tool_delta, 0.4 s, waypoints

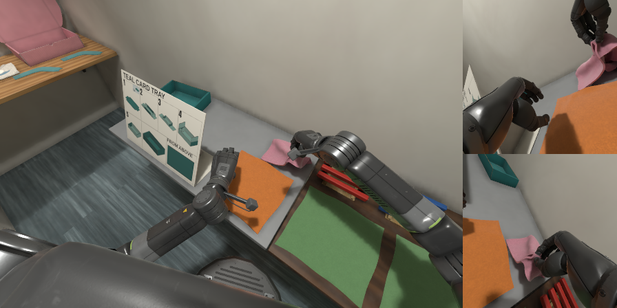R 224 516 397, -1 99 14, -13 -14 98, 0, tips 18 46 121, 21 61 126, 4 57 125, -13 53 122, -28 55 110. L 6 550 374, 13 81 57, -18 59 -79, 36, tips 15 -21 124, 21 -72 125, 4 -73 125, -12 -73 121, -27 -75 109. Base. Head 14 52. Camera 1443, 0 79 61, 100 0 0

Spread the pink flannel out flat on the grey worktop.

R495486491500502499500t501524487i499478491m501491496r500500500l500502500 L499500500500500500501t500500500i500500500m500500499r500499500l500500500 B500500500 E501500
